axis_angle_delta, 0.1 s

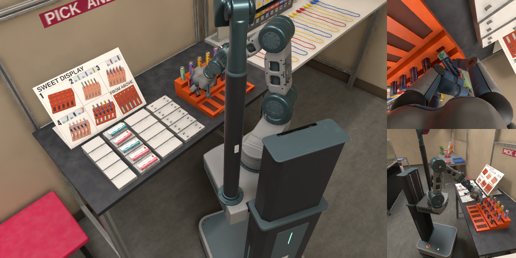R 531 92 957, 58 23 -78, 62 49 61, 0, tips 0 23 127, 17 0 160, 0 -18 94, -19 0 161. Base. Camera -615 425 1875, 68 -18 -71, -31 -95 -6

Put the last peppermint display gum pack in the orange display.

position: -0.1 -0.1 -0.5; rotation: 0.44 0.03 0.90 1.1; gripper: 0.0; thumb: 0.0 0.5 -0.6; index: -1.5 0.0 -0.7; middle: 0.0 -0.5 0.0; ring: 1.4 0.0 -0.6
base: 0.0 0.0 0.0
